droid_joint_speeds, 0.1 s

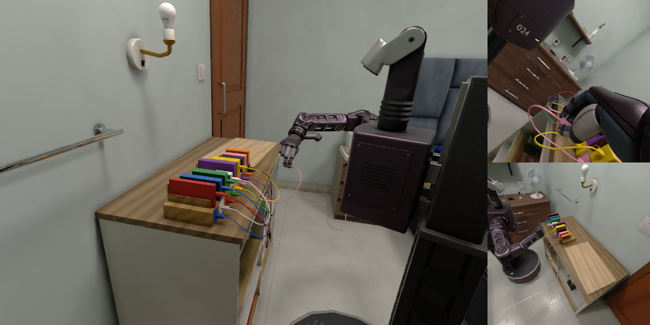R joints 90 68 -89 120 -39 54 110, 361 -99 895, 1 39 -92, -23 90 38, 8, tips 13 26 104, 21 46 106, 5 47 105, -8 36 47, -18 35 43. Torso joints 509. Base. Camera -46 679 1214, 58 -74 -34, -78 -63 3

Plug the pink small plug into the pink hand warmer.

[0.21, -0.56, 0.00, -0.62, -0.38, 0.34, 0.03, 1.00, 0.000, 0.000, 0.000, 0.000, 0.000, 0.000, 0.000, 0.000, 0.000, 0.000, 0.000, 0.000, 0.000, 0.000, 0.000, 0.000, 0.000, 0.000, 0.00]
